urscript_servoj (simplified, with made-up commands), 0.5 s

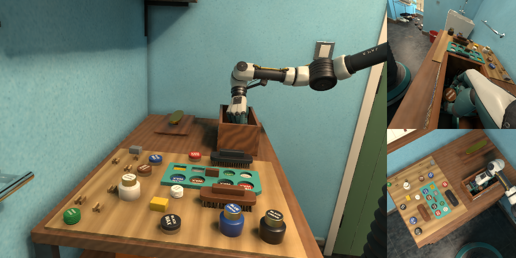R joints 29 53 53 84 -95 -68, 394 -540 62, -18 17 -97, 69 73 0, 21, tips 15 22 125, 15 71 125, 7 45 63, -10 43 56, -22 42 51. Torso joints 385. Base. Camera 966 301 395, -37 -87 -32, -93 37 5
servoj([0.5023, 0.9277, 0.9213, 1.4706, -1.6532, -1.1908])
rq_move(200)
set_thumb([0.015, 0.022, 0.125])
set_index([0.015, 0.071, 0.125])
set_middle([0.007, 0.045, 0.063])
set_ring([-0.010, 0.043, 0.056])
set_little([-0.022, 0.042, 0.051])
set_torso([0.385])
set_base([0.000, 0.000, 0.0000])

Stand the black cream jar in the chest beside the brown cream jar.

servoj([0.5009, 0.9278, 0.9219, 1.4717, -1.6522, -1.1908])
rq_move(167)
set_thumb([0.015, 0.014, 0.125])
set_index([0.015, 0.080, 0.125])
set_middle([0.007, 0.043, 0.073])
set_ring([-0.010, 0.041, 0.062])
set_little([-0.022, 0.040, 0.057])
set_base([0.000, 0.000, -0.0003])
